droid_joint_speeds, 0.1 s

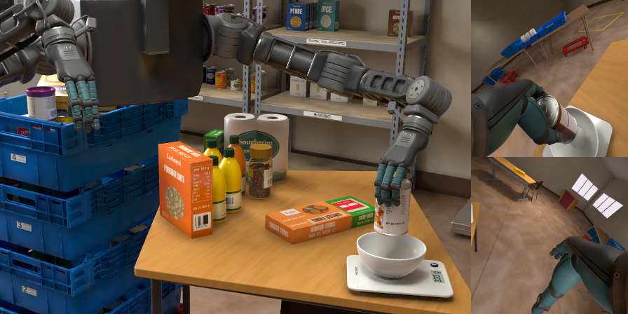R joints 41 72 -13 134 71 -97 46, 431 -308 394, 0 0 -100, 100 0 0, 96, tips 15 -12 123, 21 106 124, 4 106 125, -13 107 122. L joints 68 40 -59 58 98 -76 -61, 660 287 204, -1 1 -100, -33 94 2, 61, tips 16 -10 124, 22 -85 125, 4 -86 125, -13 -79 122. Torso joints 351. Base. Camera 1679 -732 717, -81 50 -30, 52 85 1

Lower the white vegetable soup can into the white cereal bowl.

[-0.02, 0.01, 0.01, 0.01, 0.01, 0.01, 0.00, 0.00, 0.000, 0.000, 0.000, 0.000, 0.000, 0.000, 0.000, 0.000, 0.000, 0.000, 0.000, 0.000, -0.16, -0.06, 0.01, -0.12, -0.03, 0.13, -0.15, 0.52, -0.014, 0.000, 0.011, 0.000, 0.000, 0.000, 0.000, 0.000, 0.000, 0.000, 0.000, 0.000, 0.000, 0.000, 0.000, 0.00]
